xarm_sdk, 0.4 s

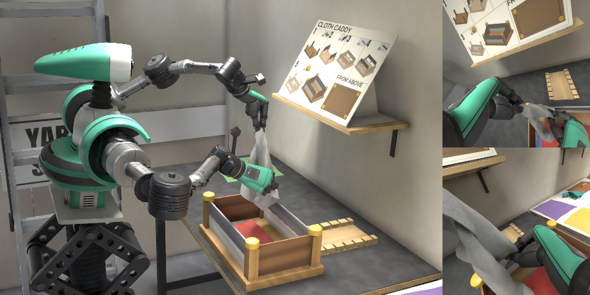R 509 -244 1006, 58 47 -66, 63 -78 0, 0, tips 15 40 125, 25 48 125, 6 50 126, -10 43 56, -22 42 51. L 497 -184 1171, 7 -11 -99, -90 -44 -2, 0, tips 14 -40 125, 24 -49 125, 7 -51 126, -10 -43 56, -22 -42 51. Base. Camera -215 -1569 1660, 37 87 -34, 92 -38 2
right.set_servo_cartesian([508.7, -244.3, 1006.1, 179.7, -48.6, 39.2])
right.set_gripper_position(0)
right.move_thumb(15.4, 39.6, 125.2)
right.move_index(25.1, 48.5, 125.2)
right.move_middle(5.7, 49.7, 125.6)
right.move_ring(-10.4, 42.6, 55.9)
right.move_little(-22.0, 41.9, 51.0)
left.set_servo_cartesian([497.5, -184.1, 1170.9, -179.1, -7.5, -64.2])
left.set_gripper_position(0)
left.move_thumb(13.6, -40.1, 125.1)
left.move_index(23.7, -48.9, 125.3)
left.move_middle(6.7, -50.9, 126.5)
left.move_ring(-10.4, -42.7, 55.9)
left.move_little(-21.9, -41.6, 50.9)
base.move(0.0, 0.0, 0.0)

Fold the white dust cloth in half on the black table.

right.set_servo_cartesian([504.7, -264.1, 1013.3, 180.1, -46.1, 43.6])
right.move_thumb(21.2, 81.3, 101.1)
right.move_index(16.3, 28.4, 114.8)
right.move_middle(3.8, 29.3, 112.5)
right.move_ring(-10.5, 42.2, 56.1)
right.move_little(-21.4, 41.3, 51.2)
left.set_servo_cartesian([494.4, -184.8, 1169.7, -179.5, -7.6, -67.0])
left.move_thumb(20.4, -83.0, 100.0)
left.move_index(17.3, -28.8, 114.9)
left.move_middle(3.4, -29.2, 112.3)
left.move_ring(-10.6, -42.9, 55.8)
left.move_little(-21.4, -41.6, 50.8)
base.move(0.1, 0.0, 0.0)
